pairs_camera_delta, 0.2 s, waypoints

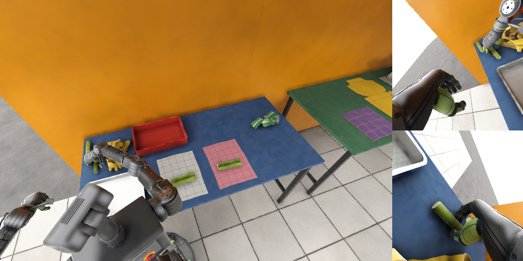R -690 220 1284, -11 38 92, -94 26 -22, 21, tips 15 29 124, 23 65 125, 6 65 125, -9 40 59, -21 40 53. L -749 368 938, -8 55 83, 54 72 -43, 29, tips 15 -24 125, 21 -68 126, 4 -69 125, -12 -69 122, -28 -71 109. Base. Camera 1909, -2 -67 -74

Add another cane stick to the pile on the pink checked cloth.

R: position x=+0 y=+0 z=+0 grip=-14 thumb thumb_x=+3 thumb_y=+23 thumb_z=-8 index index_x=-2 index_y=-13 index_z=-4 middle middle_x=-1 middle_y=-12 middle_z=-5 ring ring_x=-1 ring_y=+1 ring_z=-1 little little_x=+0 little_y=+1 little_z=-2 | L: position x=+0 y=+0 z=+0 grip=+1 thumb thumb_x=+0 thumb_y=+0 thumb_z=+0 index index_x=+0 index_y=+0 index_z=+0 little little_x=+0 little_y=-1 little_z=+0 | base forward=+0 left=+0 turn_left=+0.0
